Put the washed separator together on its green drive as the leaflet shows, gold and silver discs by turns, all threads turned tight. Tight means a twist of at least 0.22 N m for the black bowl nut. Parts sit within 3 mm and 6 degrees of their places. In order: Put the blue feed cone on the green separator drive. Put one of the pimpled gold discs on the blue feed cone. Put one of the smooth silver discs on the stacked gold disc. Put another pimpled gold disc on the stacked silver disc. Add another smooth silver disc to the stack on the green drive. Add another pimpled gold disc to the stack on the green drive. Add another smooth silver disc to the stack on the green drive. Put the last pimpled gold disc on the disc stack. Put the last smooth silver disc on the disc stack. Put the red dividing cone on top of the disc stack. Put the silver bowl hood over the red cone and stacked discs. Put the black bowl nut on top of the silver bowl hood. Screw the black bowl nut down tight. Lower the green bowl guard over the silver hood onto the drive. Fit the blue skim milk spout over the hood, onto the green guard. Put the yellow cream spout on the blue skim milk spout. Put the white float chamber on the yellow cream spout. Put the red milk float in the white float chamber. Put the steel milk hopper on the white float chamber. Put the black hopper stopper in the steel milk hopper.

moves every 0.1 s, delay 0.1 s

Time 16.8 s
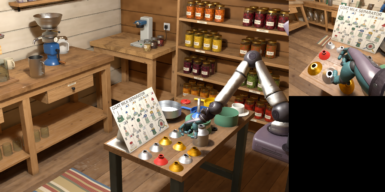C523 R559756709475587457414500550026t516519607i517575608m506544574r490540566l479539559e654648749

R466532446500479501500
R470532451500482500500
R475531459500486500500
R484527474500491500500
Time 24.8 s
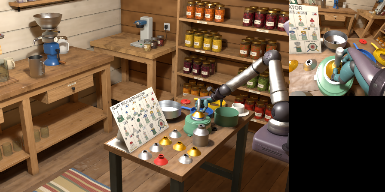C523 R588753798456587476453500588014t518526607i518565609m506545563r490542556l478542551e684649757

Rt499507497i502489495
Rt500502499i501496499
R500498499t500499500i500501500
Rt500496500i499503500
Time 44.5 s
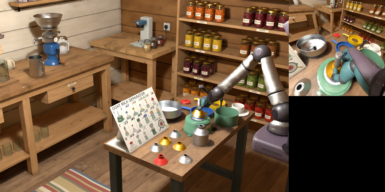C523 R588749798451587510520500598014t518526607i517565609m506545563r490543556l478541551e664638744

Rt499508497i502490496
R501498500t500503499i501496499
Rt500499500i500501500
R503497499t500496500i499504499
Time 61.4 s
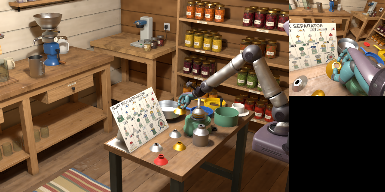C523 R557732775452586484469500595014t518526608i517565608m507545564r490541557l478542551e644630718

R548449533500508499500
R552460536500508500500
R555482538500507500500
R551503535500506500500
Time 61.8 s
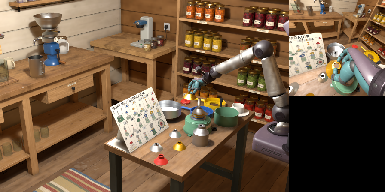C523 R574714788451587489479500598014t518526608i517565608m507546563r490542556l478542551e655623710

R536518525500504500500
R520523513500503500500
R508516504
R503507500
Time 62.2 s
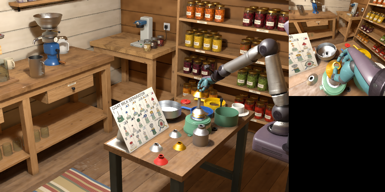C523 R588717798450587492485500599014t518526608i517565608m507546563r490542556l478542551e662623716

hold
hold
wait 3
R500500499
hold
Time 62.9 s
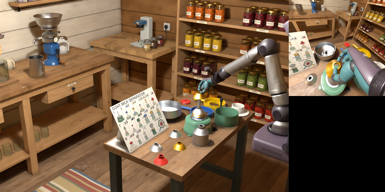C523 R588719798451587493485500599014t518526608i517565608m507546563r490542556l478542551e662623718

hold
hold
R501509500
R502518500
R502523500
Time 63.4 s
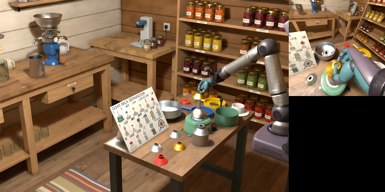C523 R588720798450587493485500599014t518526608i517565608m507546563r490542556l478542551e662623718

R502519500
R501514500
R501512499
R501513499
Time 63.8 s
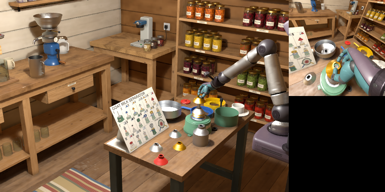C523 R588728798451587493485500599014t518526608i517565608m507546563r490542556l478542551e663626725

R501516500
R501526499
R501534499
R501533499e509520533
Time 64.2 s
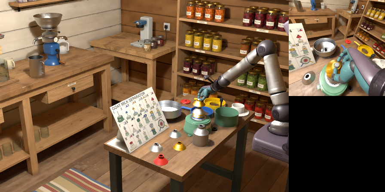C523 R588734798451587493485500599014t517526608i517565608m507546563r490542556l478542551e665629731

R501526500
R501514499
hold
hold
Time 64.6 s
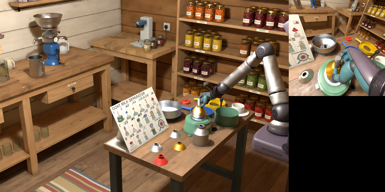C523 R588744798451587492485500599014t517526608i517565609m507546563r490542556l478542551e667635741

hold
Rt500506497i501494497
Rt500499500i500499500
R501498500t500498500i500502500
R502496500t499495500i499504500
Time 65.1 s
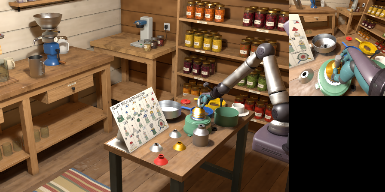C523 R588745798450587493485500599015t518526607i517565609m507546563r490542556l478542551e667635741

R508488501t499492500i499511499m500499503r500499502l500499501
R514477501500499500500t499495499i499508499m500499506r500497503l501497503
R515457501500496500500r500499506l500498505
R509443498500493500500m500500506r500500504
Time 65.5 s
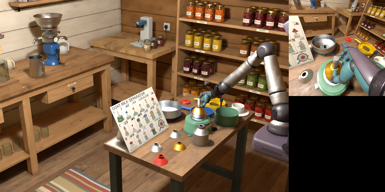C523 R590741798450587492485500599026t517519607i516574608m507544566r490541558l478540552e669632738

R491442488500491500500t500501500m500499505r500500503l500500502
R471453475500490500500m500499504r500500502l501500502
R454473464500489500500m500500503r500500502
R447491458500489500500r500500502l500500502
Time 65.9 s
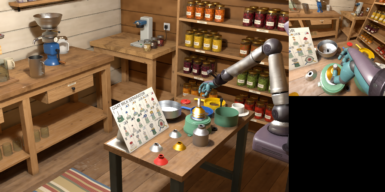C523 R588722795451587488475500597025t516519607i516575608m507543573r490540563l478539556e669624723

R446508457500489500500r500500502l500500502
R447520457500488500500r500500502
R450530459500488500500l500500501
R452536460500487501500l500500501
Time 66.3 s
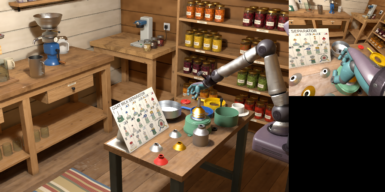C523 R569723779454587481462500592025t516519607i516575608m507544574r490540565l479539559e659625720

R453540462500487501500
R454542463500487501500
R455543464500487500500
R455544463500488500500
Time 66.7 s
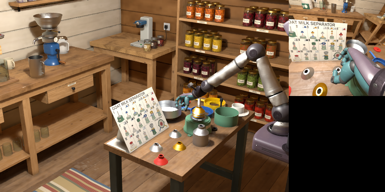C523 R551737765458587473447500585025t516520607i516575608m507544574r490540566l478539560e649634729

R455543463500488501500
R455543463500489501500
R455543464500490501500
R456543464500490500500
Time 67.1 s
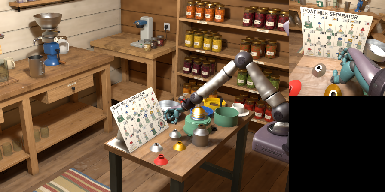C523 R534753751462587467435500576025t516520607i516575608m507544574r490540566l478539560e635647736

R461541468500492500500
R468538473500494501500
R480532483500496501500
R491525492
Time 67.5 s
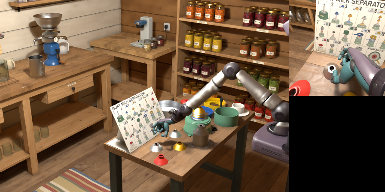C523 R519769739467587463427501568025t516520607i516575608m507544574r490540566l478539560e621663735

R498514498
R501506500
hold
hold
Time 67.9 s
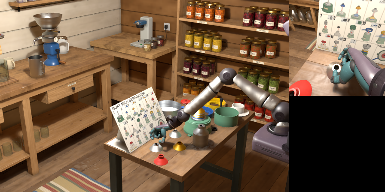C523 R517776737467586462425500567025t516520607i516575608m507544574r490540566l478539560e618669736

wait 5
R502504500
R502509500
R502512500
R501510501
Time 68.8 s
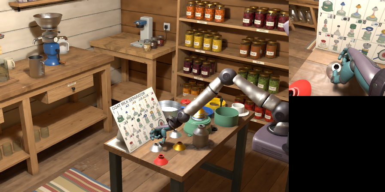C523 R517777737467587462425500567025t516520607i516575608m507544574r490540566l478539560e618671737

hold
R501502500
hold
hold
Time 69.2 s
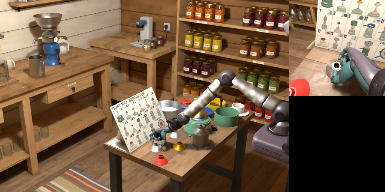C523 R517780737467586463425500567025t516520607i516575608m507544574r490540566l478539560e618673738

R502500500t501511500i501488500
hold
Ri501489500
Rt500502499i500499499
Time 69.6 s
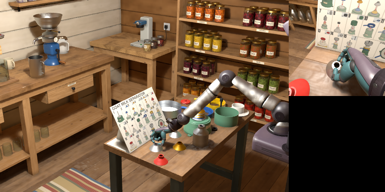C523 R517780737467586463425500567015t517526608i517567609m507544574r490540566l478539560e618673738

R501500500t500500498i501495497m500500499r500500499l501500499
Rt500505496i502491495m500500497r500500497l501500497
Rt500508496i502489494
R501497500i502490495m500500497r500500497l501500497
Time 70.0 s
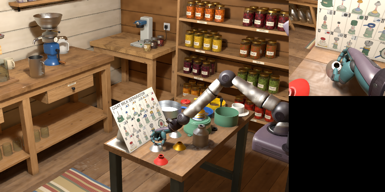C523 R517781737467587462425500567015t517525607i517566608m507544572r491540564l479539558e618673738

R501486500t501511496i502487495m500500497r500500497l501500498
R503472502501501500500m500500497l500500498
R513457510501503500500m500500497r499500497l500500498
R525449520500506500500
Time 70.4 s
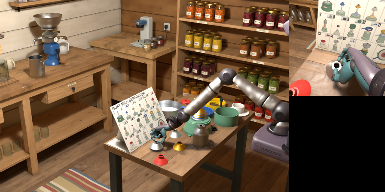C523 R517775738466587463426500567015t517525607i517566609m507544569r491540561l479539555e618670737

R536447529500509500500m500500497r500501497l500501498
R541448533500511500500
R542449533500511500500m500500497r500501498l500501498
R542450534500512500500
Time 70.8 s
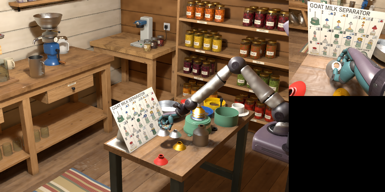C523 R530756748462587468434500575015t517525607i517566609m507544565r490541558l479540553e629652734

R543450535500513500500
R543450534500513500500m500501498r499501499l500501499
R543449534499514500500
R542450534500514500500
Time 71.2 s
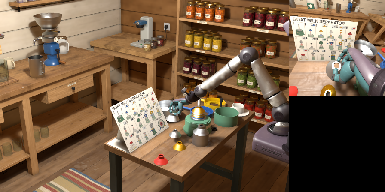C523 R544738761457587474447499585015t517525607i517566609m507545563r490541556l478541551e641636727

R542450534500514500500r500502499
R543452534500513499500
R546456537500513499500
R549462539500513500500
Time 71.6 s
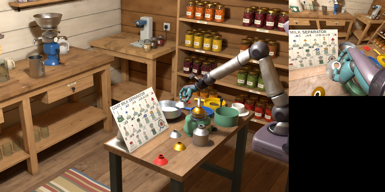C523 R559720774454587482463500593015t517525607i517566609m507545562r490543556l478541551e650626714

R552473542500513500500
R553484544500512500500
R551501542500510500500
R545514537500508500500
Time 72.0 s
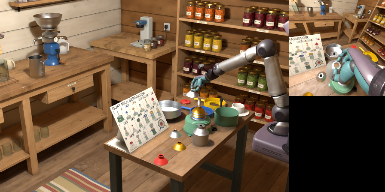C523 R578711789451587489478500597015t517525607i517566609m507545562r490543555l478541551e657622709

R532521525500506500500
R518521513500504499500
R507514504
hold
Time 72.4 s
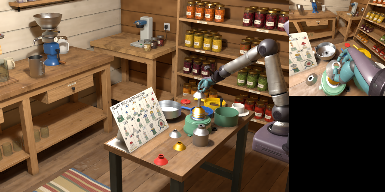C523 R588718798451587492485500599015t517525607i517566609m507545562r490543555l478541551e662623716

hold
R501500499
hold
R501502500
R501511500
R502521500
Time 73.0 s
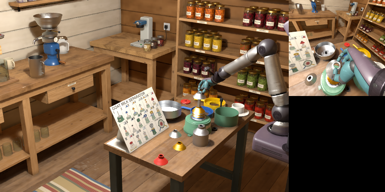C523 R588720798451587493485500599015t517525607i517566609m507545562r490543555l478541551e661623717

R502523499
R502519499
R501514499500500501500
R501515500
